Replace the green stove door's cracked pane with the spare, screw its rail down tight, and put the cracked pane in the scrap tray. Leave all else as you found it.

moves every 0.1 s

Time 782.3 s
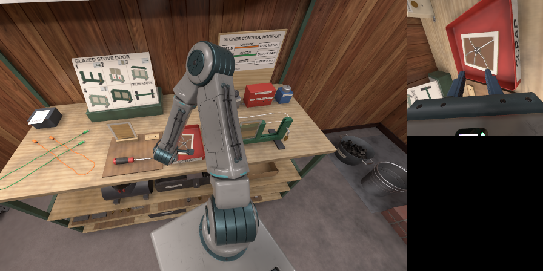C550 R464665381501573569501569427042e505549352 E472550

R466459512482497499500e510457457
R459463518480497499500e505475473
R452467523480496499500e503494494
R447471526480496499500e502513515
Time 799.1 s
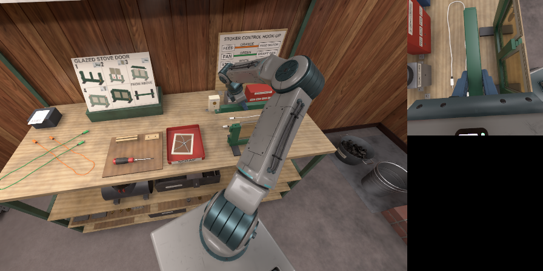C550 R556641424548587508517500401026e559554344 E472550

R530467468e512473464
R539482459e517477460
R540490458
R532498463
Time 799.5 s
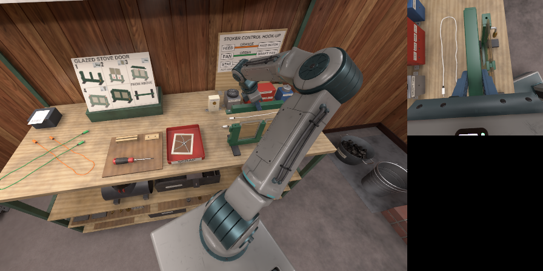C550 R570633410548587509517500401026e565544329 E472550

R523503472
R513508485
R505510494
R499506499
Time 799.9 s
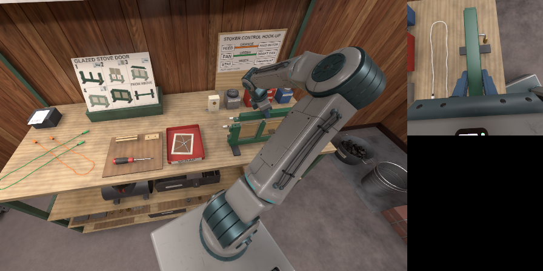C550 R577637403549587508516500401026e567542324 E472550

hold
hold
R499495499500500499500
hold
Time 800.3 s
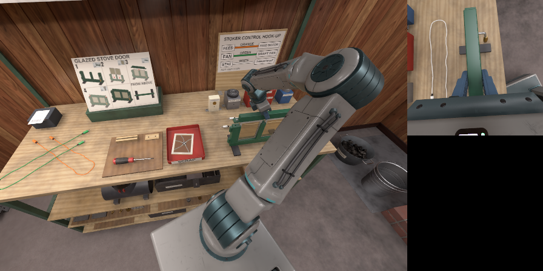C550 R577638403549587508516500401026e567543324 E472550

hold
hold
R499496499
R499499499500500499500
R499501499500500498500
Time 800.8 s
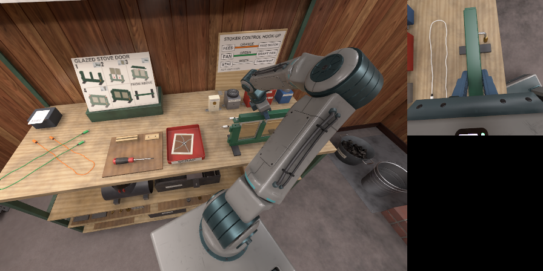C550 R577639403549587508516500401026e567543324 E472550

R499502499e504504503
R499501499e504504502
R499501499e503503502
R499502499e500501502
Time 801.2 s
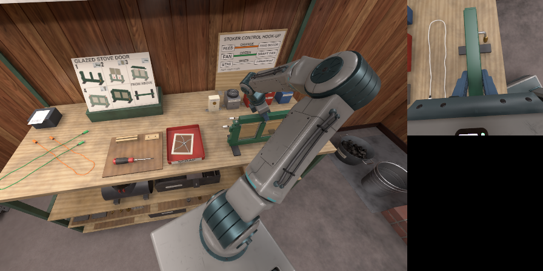C550 R577641403550586508516500401026e569545326 E472550

R498502499e499501503
R499502499e499501502
R499501499e499501502
R499501499e499501502
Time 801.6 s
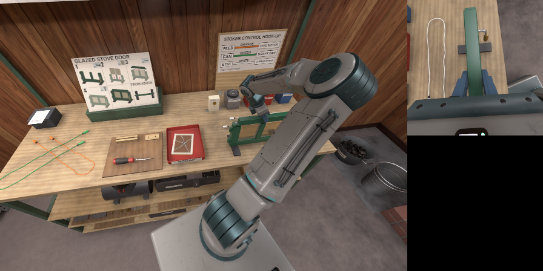C550 R577644403550586508516500401026e569546327 E472550

R498501499e499501502
R499501499e500501502
R499500499e500501502
R500501498e499501502
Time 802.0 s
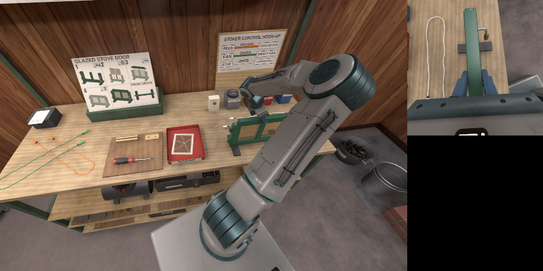C550 R577646403550586508516500401026e570547328 E472550

R499503498e499502503
R499496499
hold
hold
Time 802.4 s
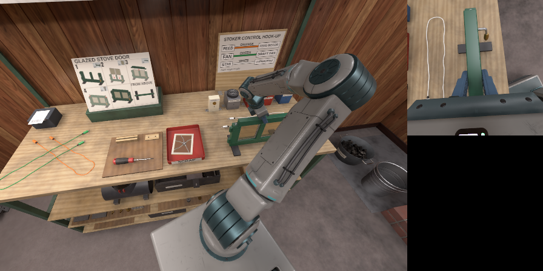C550 R577646403550586508516500401026e570547327 E472550

hold
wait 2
R499497499
R500502499500500500534
R500503499
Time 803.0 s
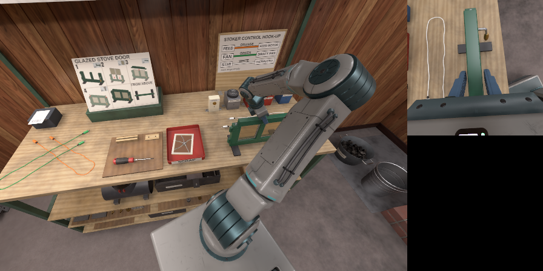C550 R577646403550586508516500401050e570547328 E472550

hold
hold
hold
hold
R500484500
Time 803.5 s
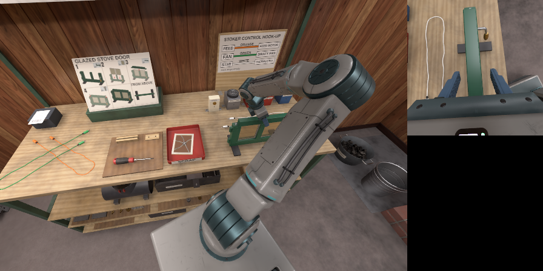C550 R577647403550586508516500401060e570547328 E472550

R498468499
R485459496e487479484
R469463493e483480487
R452476491500500501500e478483495
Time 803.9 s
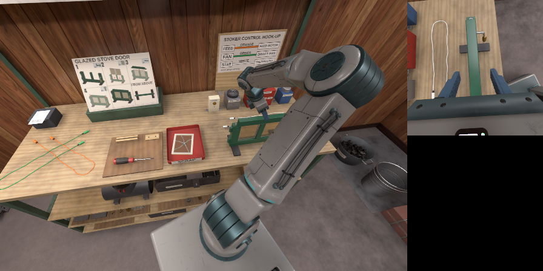C550 R571633402550586508516500401060e565540323 E472550

R440489488e475486502
R434496486e475490508
R434497487500501500500e475493510
R434499487e475496513
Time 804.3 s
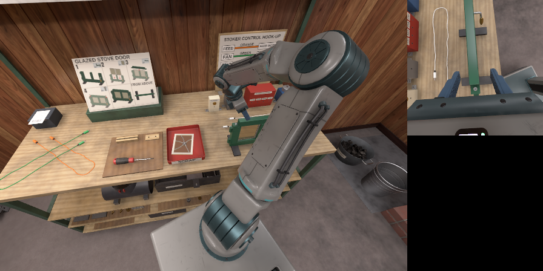C550 R546630396550586508516500401060e555535325 E472550

R434501487500500501504e475498515
R434504487e475501519
R435508486e474506524
R435513487e472511528
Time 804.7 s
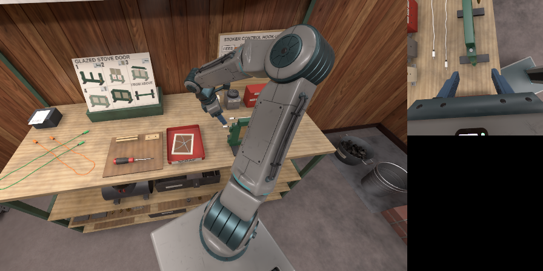C550 R519631391549587508516500401064e544536333 E472550

R436516488e469514530
R437518488e466517531
R436518488e463519531
R436518488e460521530
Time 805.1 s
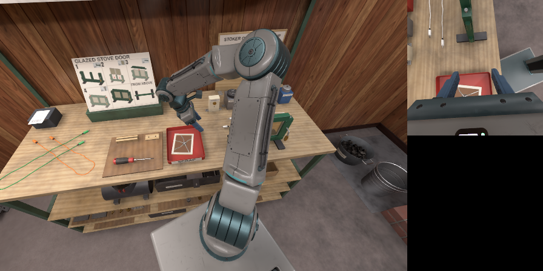C550 R493638386549587508516500401064e531542345 E472550

R436518488e457522527
R436518488e455524524
R436518488e452526521
R436518488501501500500e450527517
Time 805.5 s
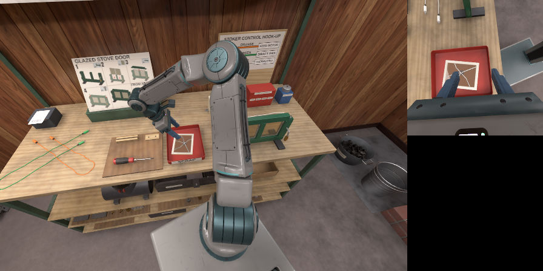C550 R467645381549587508516500401064e513552355 E472550

R437518488e449528513
R436518488e448529509
R436518488e447530504
R436518488e446532499
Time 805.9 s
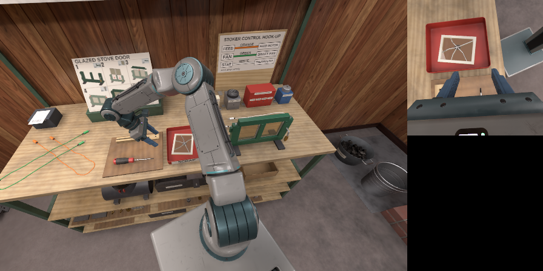C550 R441653376550586507515500401064e491564359 E472550

R436518487e446533494
R437518487e446535490
R437518488e446536485
R439517489e447538480
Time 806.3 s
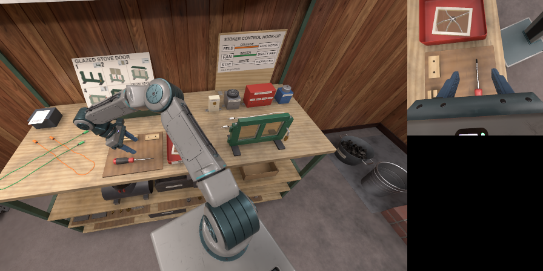C550 R416660370550586507515500401064e468578355 E472550

R443516489e450538476
R453513491
R465510494
R481505497
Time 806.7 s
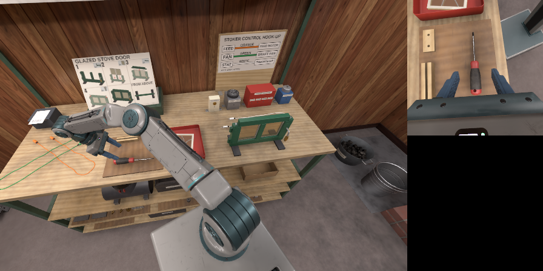C550 R396666367550586507515500401064e451592346 E472550

hold
hold
hold
R500500501
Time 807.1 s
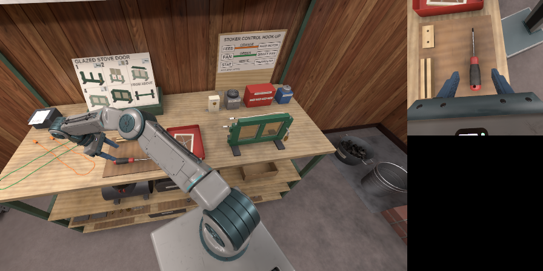C550 R394666366550587508515500401064e449593344 E472550

hold
Re496492493
Re493485487
Re491484484
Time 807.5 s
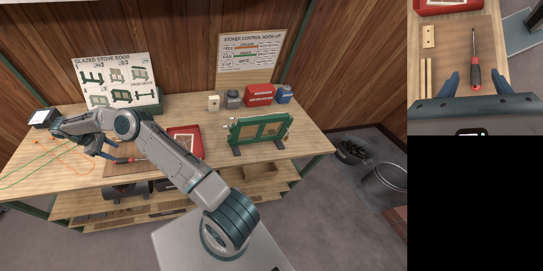C550 R394666366550587508515500401064e448591342 E472550

Re492486484
Re492488484
Re492489484
Re491491483
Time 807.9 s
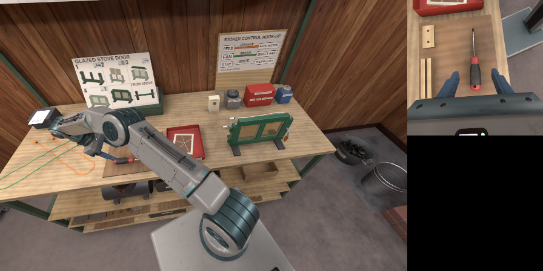C550 R394666366549587508515500401064e444586336 E472550

R501500500e491492483
Re490494483
Re491495483
Re492497485
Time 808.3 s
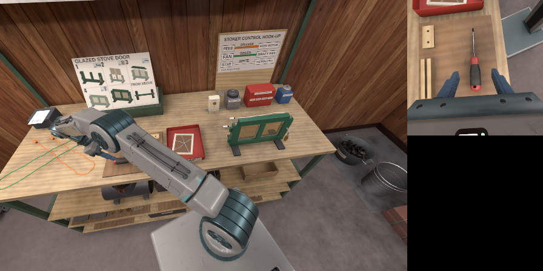C550 R394666366549587508515500401064e440583329 E472550

hold
hold
R501499501
hold
hold
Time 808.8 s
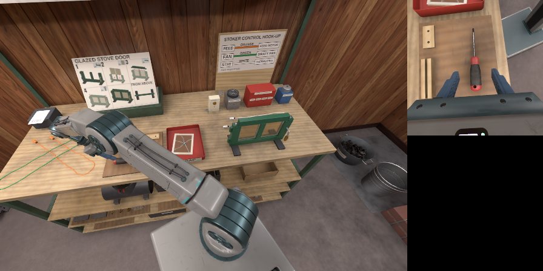C550 R394666366549587508515500401064e439582327 E472550

R497515500500502500492
R495530501
R495541501499502499500
R496540502499502500500
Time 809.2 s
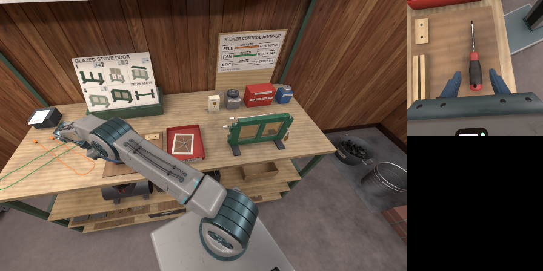C550 R393676367550586506513500401056e437591328 E472550

R500534501
R502525501
R502516500
R502512500
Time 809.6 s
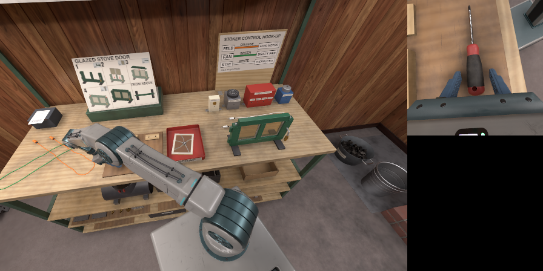C550 R393687367550587505511499401056e436600329 E472550

hold
hold
hold
R501501500500500500460
